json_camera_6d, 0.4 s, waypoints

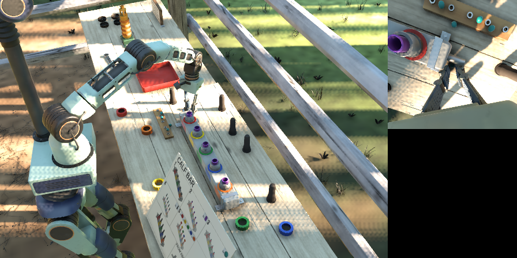R -16 -78 1993, -4 82 57, -80 -36 47, 18. Base. Camera 1268, -5 -75 -65
{"arm": {"position": [-0.016, -0.078, 1.993], "rotation": [-0.592, 0.439, -0.675, -0.805, -0.361, 0.471], "gripper": 0.018}, "base": [0.000, 0.000, 0.000]}

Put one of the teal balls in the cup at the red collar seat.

{"arm": {"position": [-0.017, -0.078, 1.993], "rotation": [-0.593, 0.436, -0.677, -0.805, -0.355, 0.476], "gripper": 0.011}, "base": [0.000, 0.000, 0.000]}
